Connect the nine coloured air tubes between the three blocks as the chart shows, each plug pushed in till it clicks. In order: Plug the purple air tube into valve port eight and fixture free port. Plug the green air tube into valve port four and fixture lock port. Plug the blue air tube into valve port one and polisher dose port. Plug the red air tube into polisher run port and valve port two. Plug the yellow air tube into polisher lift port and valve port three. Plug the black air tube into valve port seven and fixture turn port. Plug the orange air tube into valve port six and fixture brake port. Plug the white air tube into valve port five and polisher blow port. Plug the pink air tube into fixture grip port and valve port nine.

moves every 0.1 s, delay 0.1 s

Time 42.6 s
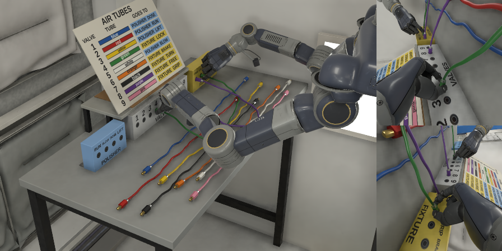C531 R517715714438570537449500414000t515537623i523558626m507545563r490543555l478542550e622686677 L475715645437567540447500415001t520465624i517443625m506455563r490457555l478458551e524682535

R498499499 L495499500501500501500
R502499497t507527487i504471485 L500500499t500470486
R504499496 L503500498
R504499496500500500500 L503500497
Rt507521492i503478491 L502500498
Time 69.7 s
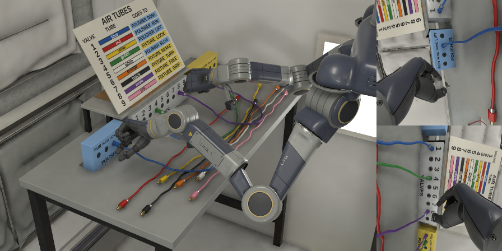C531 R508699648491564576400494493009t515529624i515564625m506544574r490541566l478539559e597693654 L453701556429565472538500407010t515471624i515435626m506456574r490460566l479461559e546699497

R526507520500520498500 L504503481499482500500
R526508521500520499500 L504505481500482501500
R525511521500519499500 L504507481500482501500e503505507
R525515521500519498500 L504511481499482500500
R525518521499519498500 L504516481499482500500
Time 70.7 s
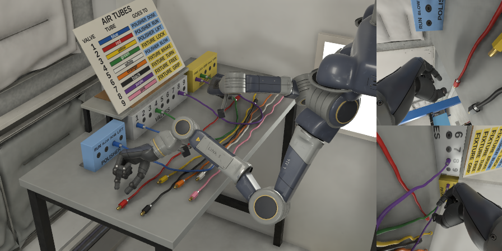C531 R535715667542564564417500555009t515529624i515564625m506544574r490541566l478539559e604701650 L455715535458564436584500446010t515471624i515435626m506456574r490460566l479461559e552707505

R502501501 L502500499500499500500
hold
hold
hold
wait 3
L502506500
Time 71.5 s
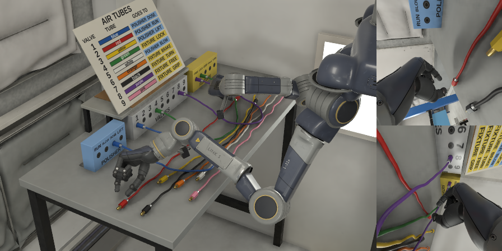C531 R536716667544564563418500557009t515529624i515564625m506544574r490541566l478539559e604701650 L455716534460564435585500447010t515471624i515435626m506456574r490460566l479461559e553707506

L502512500500499500500
L502517500
L502519500
R501500500 L502517500
L502511499
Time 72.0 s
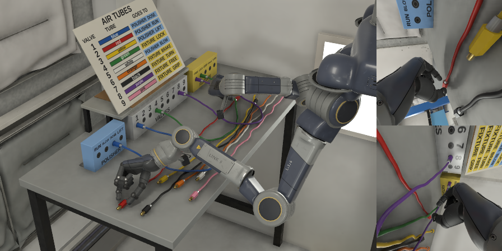C531 R536716667544564563418500557009t515529624i515564625m506544574r490541566l478539559e604701650 L456724534461564435585500448010t515471624i515435626m506456574r490460566l479461559e556709507

L502505500
hold
L501501500
hold
Lt501496500i501505500
L501500500t501495500i501506500
hold
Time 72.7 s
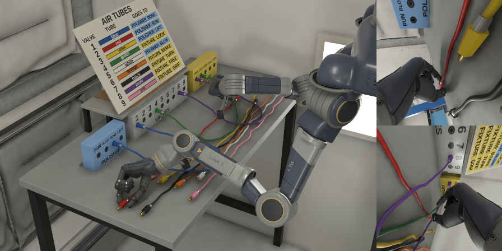C531 R536716667544564563418500557009t515529624i515564625m506544574r490541566l478539559e604701650 L456726534460564435585500448008t515469624i515436626m506456574r490460566l479461559e557710507

Lt500495500i501507500
R501499500 Lt500495500i501507500
Lt500499500i501505499
Lt501492497i502511496m500500499r500500499l500500499
Lt502483494i503519492m500500497r500500497l501500498
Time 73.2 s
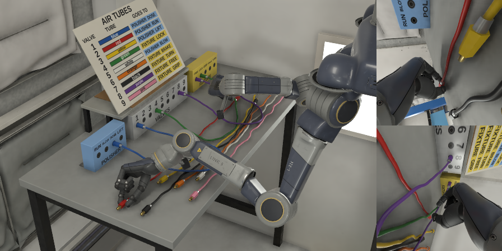C531 R536716667544564563418500557009t515529624i515564625m506544574r490541566l478539559e604701650 L456726534460564435585500448003t515466625i515440627m506456574r490460566l479461559e557710507

L501500499t503476490i505524489l501500497
L502497499t503477491m500500497r500500497
L502494500t503477491m500500497r500500497l501499497
L501489500t502481493i504520492m500500497r500500497e493496496
Re498497503 L501487500t501487496i502513496m500500497r500500497l500500498e493495496
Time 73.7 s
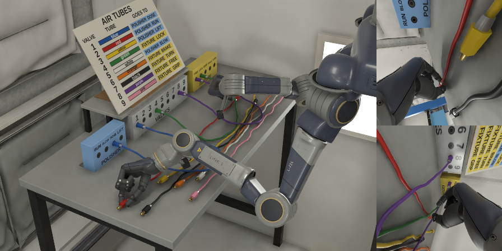C531 R536716667544564563418500557009t515529624i515564625m506544574r490541566l478539559e604701650 L456725534460564435585500448001t515465624i516442626m506456571r490460562l479461556e557710507

L501491500t501489497i502511497m500500497r500500497l500500498e495497498
Lm500500497l500500498
Lt502489497i501512496m500500497r500499498l500499498
Lm500500497
L501499499t502486495i502513495m500500497r499499499l500499499
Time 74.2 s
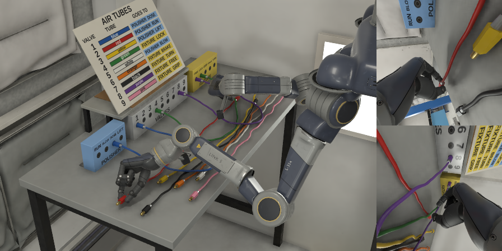C531 R536716667544564563418500557009t515529624i515564625m506544574r490541566l478539559e604701651 L456721534460564435585500448002t515465625i516442626m506456566r491460558l479460553e555709506

L498498494t502485495i502515495m500499498r499499499l500499499
L494498488t502484495
L490497480r500499499l500499499
L487496474i503515494r500499499
L486495472
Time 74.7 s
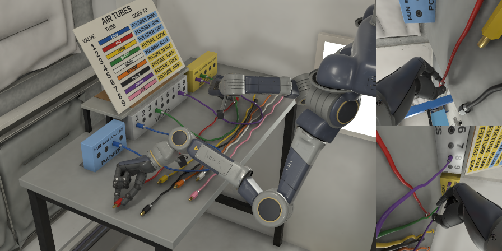C531 R536716667544564563418500557009t515529624i515564625m506544574r490541566l478539559e604701651 L453721529460564435585500448002t515465624i516442626m506455563r490459557l478459551e555708504

L487496473
L489496478500500501500
L493497485
L497498492
hold
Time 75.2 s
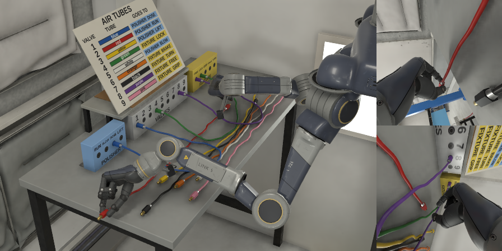C531 R536716667544564563418500557009t515529624i515564625m506544574r490541566l478539559e604701651 L445720517460564434586500448002t515465625i517442626m506455563r490458556l478458551e553706500

hold
hold
hold
hold
hold
R501500500
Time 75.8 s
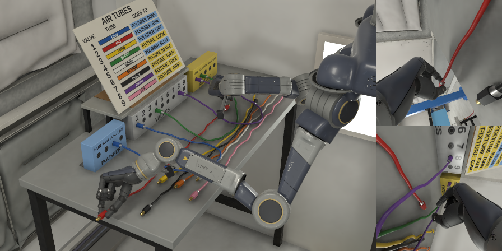C531 R536716667544564563418500557009t515529624i515564625m506544574r490541566l478539559e604701651 L445719516460564435586500448002t515465625i517442626m506455563r490458556l478458551e553705500

R501503499500498500500
R500507498500497500500 Lt503485495r500499499
R499512498500496500500
R498515498500495500500
R500516498
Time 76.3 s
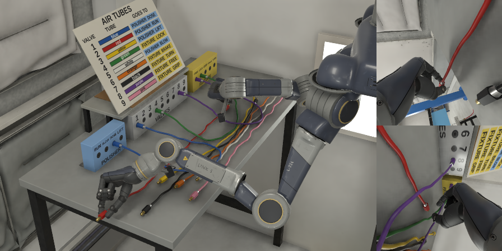C531 R535720666541564565415500553009t515529624i515564625m506544574r490541566l478539559e606703650 L445719516460564435586500448002t516465625i517442626m506455563r490457556l478458551e553706500

R501514499500498500500
R501510500
R501507501
hold
R501501500
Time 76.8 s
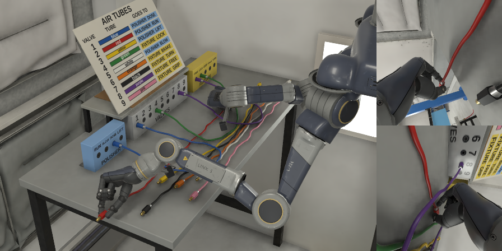C531 R534726666539564566414500551009t515529624i515564625m506544574r490541566l478539559e608704649 L445719516460564435586500448002t516465625i517442626m506455563r490457556l478458551e553705500

hold
hold
Rt501505500i501495500
hold
Ri501494500
Rt500504500i501493500
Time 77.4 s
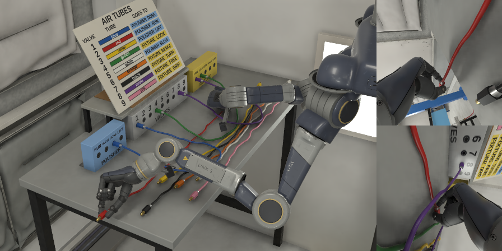C531 R534726666539564566414500551005t515533624i515562626m506544574r490541566l478539559e608704649 L445719516460564435586500448002t516465625i517442626m506455563r490457556l478458551e553705500

Rt500504500i501493500
Rt500501500i500496499
Rt501508497i502489496m500500499r500500499l501500499
Rt502517494i504481492m500500497r500500497l501500497
Rt503523491i505476490
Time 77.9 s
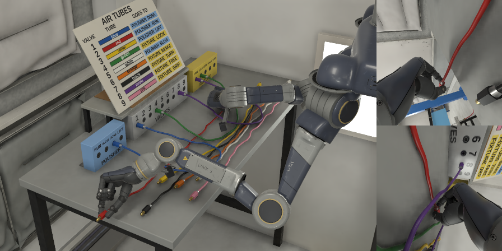C531 R534726666539564567414500550001t515535624i516559626m506544573r490541565l479539558e608704649 L445719516460564435586500448002t516465625i517442626m506455563r490457556l478458551e553705500

Ri504477490m500500497r500500497
Rm500500497r499500497l500500498
Rm500500497l500500498
Ri504477490m500500497r500500497l500500498
Rm500500497r500501497l501501498
hold
